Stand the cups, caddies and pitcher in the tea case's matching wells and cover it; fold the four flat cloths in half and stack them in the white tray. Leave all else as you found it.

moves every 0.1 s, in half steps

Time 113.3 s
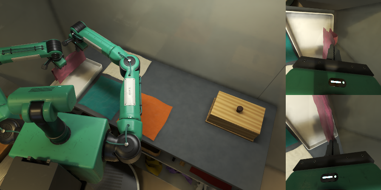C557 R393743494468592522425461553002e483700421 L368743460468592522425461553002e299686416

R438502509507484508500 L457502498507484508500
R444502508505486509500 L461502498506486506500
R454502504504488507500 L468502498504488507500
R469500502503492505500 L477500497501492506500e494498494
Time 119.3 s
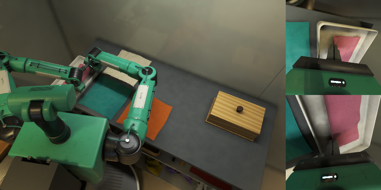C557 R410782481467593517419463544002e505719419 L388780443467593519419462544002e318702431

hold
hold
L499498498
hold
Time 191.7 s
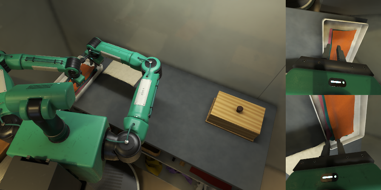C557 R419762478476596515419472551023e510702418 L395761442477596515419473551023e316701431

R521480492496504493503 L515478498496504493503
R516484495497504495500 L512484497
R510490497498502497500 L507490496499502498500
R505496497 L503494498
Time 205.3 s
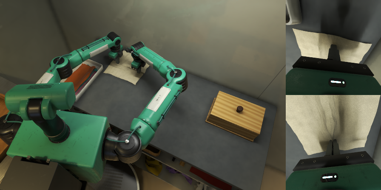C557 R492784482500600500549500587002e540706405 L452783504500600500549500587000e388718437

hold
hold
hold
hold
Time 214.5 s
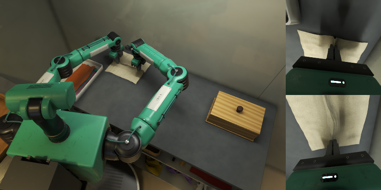C557 R492778482500600500550500587002e541702404 L453783504500600500549500587002e389717437

hold
hold
hold
hold
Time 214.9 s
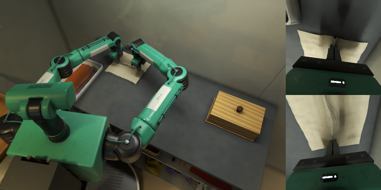C557 R492778482500600500550500587002e541702404 L453783504500600500549500587002e389717437

hold
hold
hold
hold
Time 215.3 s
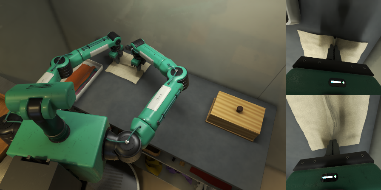C557 R492778482500600500550500587002e541702404 L453783504500600500549500587002e389717437

hold
hold
hold
hold
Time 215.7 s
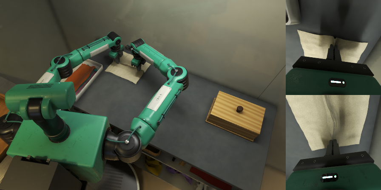C557 R492778482500600500550500587002e541702404 L453783504500600500549500587002e389717437

hold
R499494498 L498498497
R499490498 L498494497
R499486498 L498486497
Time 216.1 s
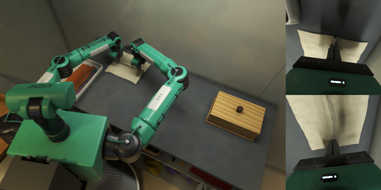C557 R492777482500600500550500587002e541702404 L453782504500600500550500587002e389717437

R496480498 L496476498
R496470498 L495466496
R499464498 L495458496
R499460498 L498452497
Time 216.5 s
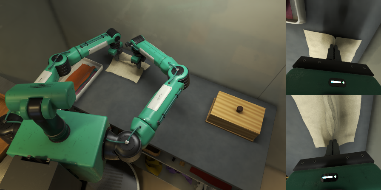C557 R492770482500600500550500587002e541699404 L453775504500600500549500587002e388714437

R498456497 L498446497
R498452497 L498444497
R496450498 L498442497
R497450499 L498442497
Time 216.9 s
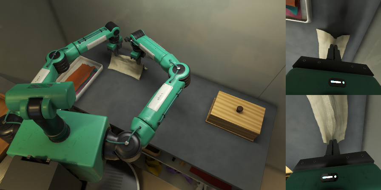C557 R492760482500600500550500587002e542695403 L453763504500600500549500587002e387708438

R497452499 L496442498e511470496
R496452498 L495442496e512468497
R495450496 L494444494e510470497
R493452497500498500500 L491444493500498500500
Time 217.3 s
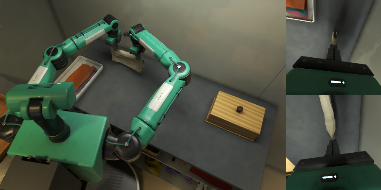C557 R492750482500600500549500587002e541690402 L452750504500600500549500587002e387701438

R488456500500494500500 L484446493502496499500
R479462501502490499500 L474454488502490499500
R472468500502488499500 L461466481502486499500
R466474502503484498500e475484513 L454474478501484497500
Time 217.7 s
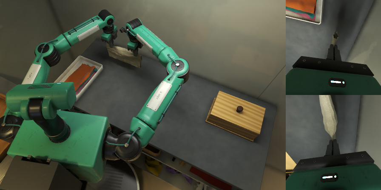C557 R487742482500600501542499591002e539687403 L446741501500600502542498591002e378696439

R463478504503480498500 L451478476501482497500
R462482502503478498500 L451482473502480499500
R463486501503480498500 L450486471502478499500
R464490503504480500500 L455490471502478499500
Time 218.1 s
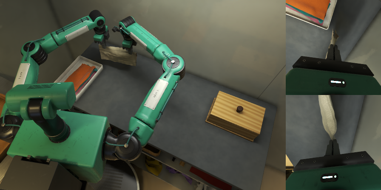C557 R479739483501600504527496596002e534684405 L436738496501600504527496596002e361694440

R464494503503478501500 L458494472502480499500e444492496
R464496503503478501500 L459496471503480501500e451494496
R464496503504480500500 L460496468503478501500e450500495
R466498502504480500500 L463498469502478499500e452504494
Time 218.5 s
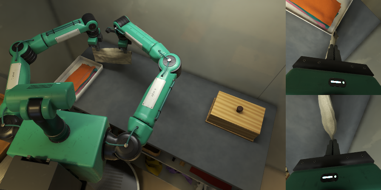C557 R471738484500600507511493599002e530684407 L427737490501600507511493599002e348693439

R465500500504478500500 L461498470502478499500e456500493
R463500501504478500500 L463498469503480501500
R464498503504478500500 L465498469503480501500
R464498503503478501500 L465498469503478501500
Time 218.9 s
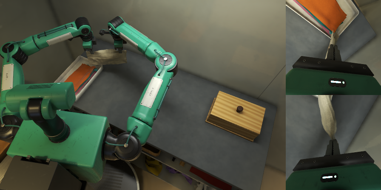C557 R463738485499600510494490599002e526684409 L419738483499600509494491599002e338693437

R463498501503480501500 L464498470503478501500
R462498502504480500500 L465498469503478501500
R461498500504478500500 L468498470503478501500
R463498501503478501500 L469498472503480501500
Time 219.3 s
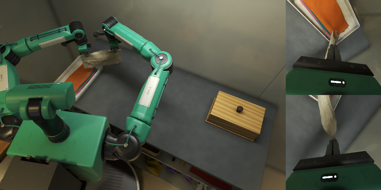C557 R455738486497599512478488597002e522685412 L411738477497599512477488597002e329692435

R463498501504480502500 L471498471503480501500
R462498502505480501500 L471498471503480501500
R461498500504478500500 L470498469504480502500
R458498500503478501500 L470498469504478502500e477492488
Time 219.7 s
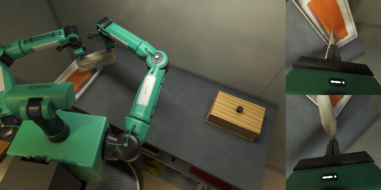C557 R446738487495599514462485591002e517686414 L404738471494599514463485592002e322692432

R458498500504480502500 L471498471501478502500
R458498500504480502500 L474498471501478502500
R460498499504478502500 L474498471504478502500
R457498495504478502500 L473498470504480502500
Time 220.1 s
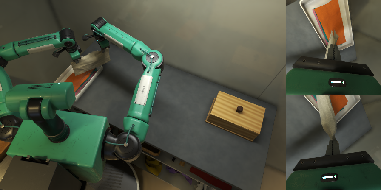C557 R436738487491598515448482584002e511687416 L398738465491598515448482583002e316691429

R457498495504478502500 L474498469502480503500
R457498495505480504500 L477498469502480503500
R460500496505480504500 L480500470504480502500
R459500494504480502500 L478500471505478504500
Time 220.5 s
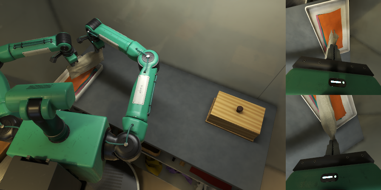C557 R427739487486598516436479574002e506688417 L393738459486598516436479574002e311690427

R456498493504480502500 L478498471503478505500
R455498492505478504500 L478498471502480503500
R455498492503478505500 L478498471502480503500
R455500492503480505500 L480498470503478505500e491492493
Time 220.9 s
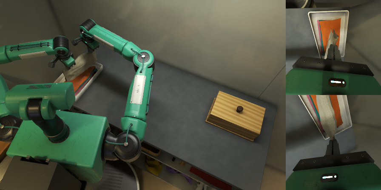C557 R416739486481597516425475562002e501690419 L387738453481597516425475562002e308690424

R455500492505480504500 L481498472503478505500e494490494
R462498490505482504500 L483500475502482503500e496488493
R467496492502484503500 L487500478502486503500e496486493
R475498494502488503500 L491498485502488503500e497486495
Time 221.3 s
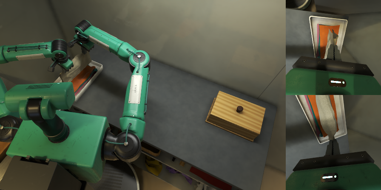C557 R407739484476596515419472551002e496691420 L384738448476596515419471551002e306687423

R481500495501490502500 L493498488499490503500e500484496
R488498496501494502500 L497498490499494503500
R492498495501496502500 L499498494500496500500
L500498496
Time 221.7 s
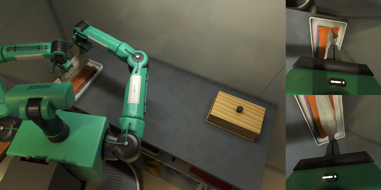C557 R405739484474596515417470547002e494692420 L382738447475596514417471547002e306684422

R501498497500500500500
hold
hold
hold
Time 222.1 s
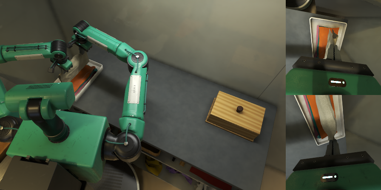C557 R405739484475596515417471547002e494692420 L382738447475596514417471547002e306685421

hold
R505498497 L506498499
hold
R505498497
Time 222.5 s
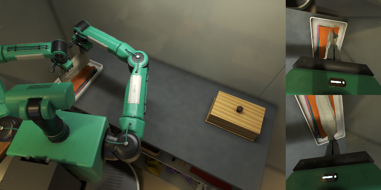C557 R405739484474596515417471547002e494692420 L383738447475596514417471547002e306684422

hold
hold
hold
hold
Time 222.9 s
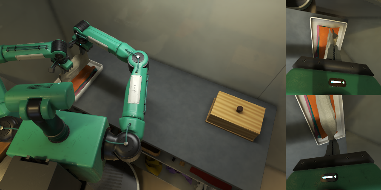C557 R405739484475596515417471547002e494692420 L383738447475596514417471547002e306684422

hold
R496498500 L497500499501500502500
R490500503501500502500 L490502503502500503500
R481504507502500503500 L480504510502500503500
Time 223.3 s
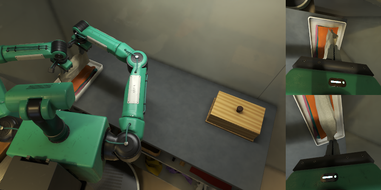C557 R403739485474595515417470547002e493693420 L381739448473595515417470547002e306685422

R473506514503500505500 L473506514503500505500
R464508517504500507500 L465510516504500507500
R462510518504500507500 L462510518504500507500
R460512519504500507500 L460510519506500506500
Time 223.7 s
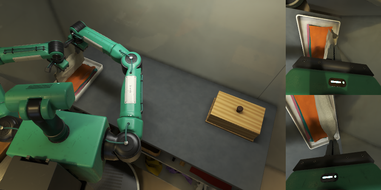C557 R395742489469594517418465546002e486695421 L373741452469594517419465546002e302687419

R462512518504500507500 L461512521504500507500
R464516517507500508500 L465518519504500507500e484504489
R466522518507500508500 L468522517505500509500e489506493
R475526513504500507500 L473524514504500507500
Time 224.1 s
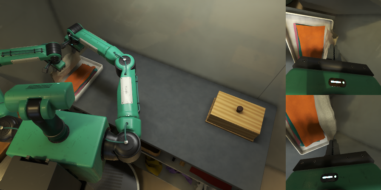C557 R387747493465591520420459545002e478699421 L365746456464591520421459545002e298688416

R480524510504500507500 L480524510503500505500
R490516506503500505500 L489516504503500505500
R496508500502500503500 L496508500
R501504497 L501504497
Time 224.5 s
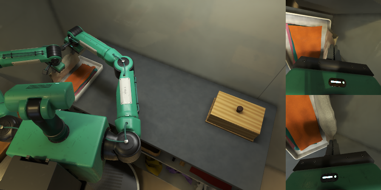C557 R385751495462590522422456544002e476703421 L362750458462590521422456544002e297690416

R506504494 L506504494
R511508491 L512508493
R515512491 L515512491
R521516488 L519516489
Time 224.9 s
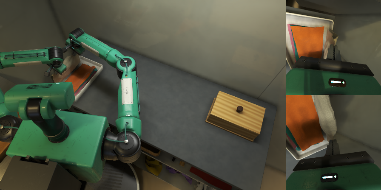C557 R387753494462590522422456544002e479704422 L365752457462590521422456544002e298691417

R522518487 L522518487
R524520486 L521520485
R521520485499500498500 L521520485
R521518488 L522520487499500498500
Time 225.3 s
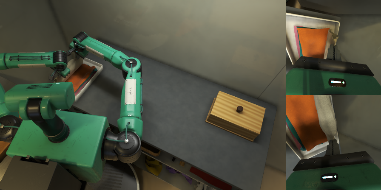C557 R391758491462590521422457544002e486706422 L369757454462590521422456544002e301693420

R521518488499500498500 L522520487
R522518487499500498500 L521518488499500498500
R522518487499500498500 L521518488500500496500e512504509
R522518487499500498500e516506500 L522520487
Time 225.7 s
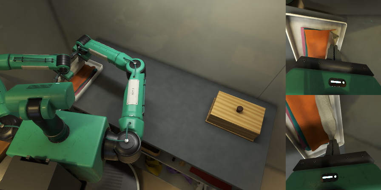C557 R396763489464591521421458545002e490708422 L374762452464591521421458545002e304695423

R522518487499500498500e516504500 L521520485499500498500
R522518487499500498500 L522520487
R523518484498500497500 L522518487499500498500
R524516486 L522516487498500497500
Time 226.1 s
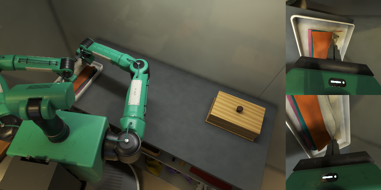C557 R401767486466592520420460545002e495708421 L378767449465592520420460545002e308697425

R521514485499500498500 L524518486
R522514487499500498500 L524518486499500498500
R522514487 L522516487499500498500
R524514486499500498500 L524516486498500497500
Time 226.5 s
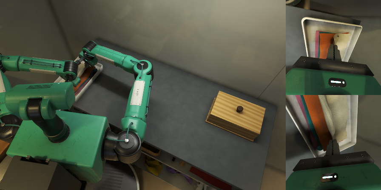C557 R405771483466592519420461546002e500709421 L383771446467592519420462546002e312700428

R524514486498500497500 L524516486
R521512485 L521514488
R519510489 L518512487
R514504492 L513508490
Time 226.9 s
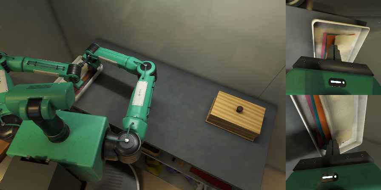C557 R410774481468593518419463546002e504710420 L387775444467593518419463546002e315702430

R508500493 L509502495
hold
hold
hold
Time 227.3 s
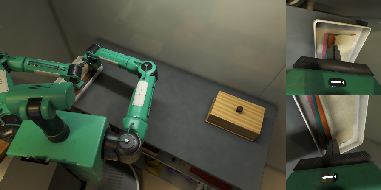C557 R410774481468593518419463546002e505710420 L388775444467593518419463546002e316702431

R505500497 L504500495
R509502495501500502514 L509502495500500500514
L507502496
hold
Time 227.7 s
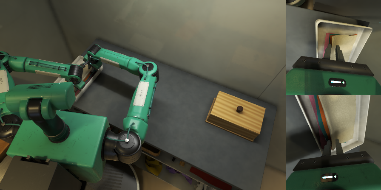C557 R411774480467593519420462546016e507711419 L389775443467593518419463546016e317703431

hold
hold
hold
hold
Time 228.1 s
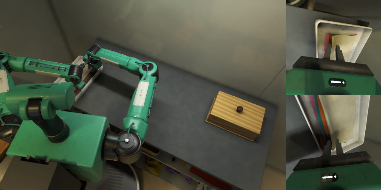C557 R411774480467593519420462546016e507711419 L389775443467593518419463546016e317703431

R502494496 L502494496
R504490495499500498500 L504488495
R507482496 L507482496
R510476494499500498503 L509476495499500498503
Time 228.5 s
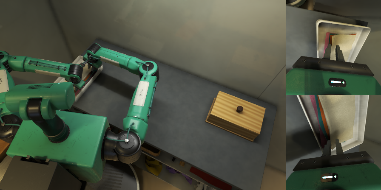C557 R412772480468593518419463546016e507710419 L390773443468593518419463546016e318702431

R514470492 L512468493
R517464490499500498507 L517462490499500498508e507480503
R522460487498500497500 L522458487498500497500e514476503
R529458485497500495506 L527456486497500495506
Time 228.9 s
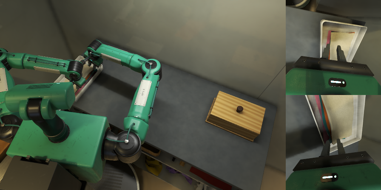C557 R416764478470594517419466547030e510705418 L394765441470594517418466546030e319698432

R530460484497500495500 L530458484497500495500
R530460484497500495509 L532458483497500495508
R535464481497500495500 L533464481498500497500
R539470479498500497508 L536468478498500497509
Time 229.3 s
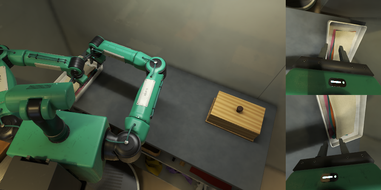C557 R423756474474595515417470547046e515700416 L401756437473595515417470547046e323694433

R540472481498500497500 L540470476498500497500
R540474481498500497508 L540470476498500497507
R538476482498500497500 L536474478498500497500
R536478483498500497504 L533476481498500497505
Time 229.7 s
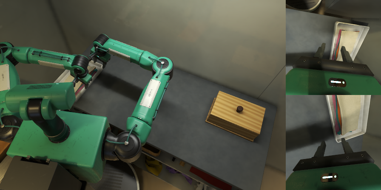C557 R432751471476596514417472548059e523696413 L409750433476596513416473548059e330691435

R529482485 L526480482
R521484488499500498500e514486492 L521484485499500498500e521488504
R513488490 L514490492
R509492495499500498500 L506494494
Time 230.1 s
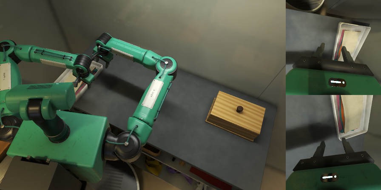C557 R436748469477596513416474548058e527693411 L413748431477596513416474548059e334689436

hold
hold
hold
hold
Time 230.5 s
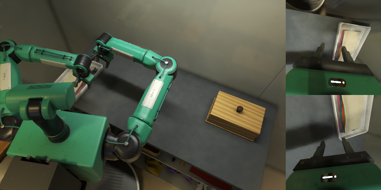C557 R436748469477597513416474548058e527693411 L413747430477597513416474548059e335688436

hold
R499500498 L499498498
hold
hold
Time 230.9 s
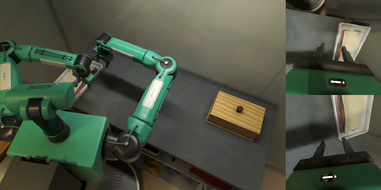C557 R436748469477597512416474548058e527693411 L413747431477597513416474548059e335688436

R499498498
hold
hold
hold
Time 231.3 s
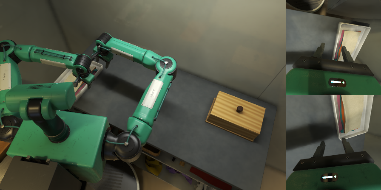C557 R436748469477597513416474548058e527693411 L413747431477597513416474548059e335688436

hold
hold
hold
hold
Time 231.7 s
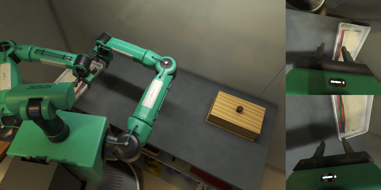C557 R436748469477597513416474548058e527693411 L413747431477597513416474548059e335688436

hold
hold
hold
hold
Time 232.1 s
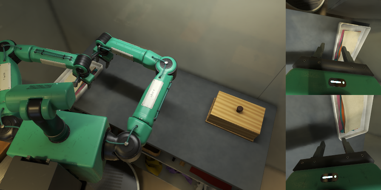C557 R436748469477597513416474548058e527693411 L413747431477597513416474548059e335688436

hold
hold
hold
hold
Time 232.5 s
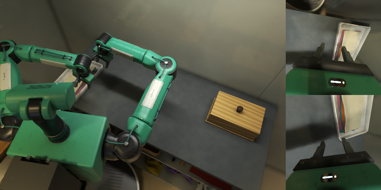C557 R436748469477597513416474548058e527693411 L413747431477597513416474548059e335688436

done
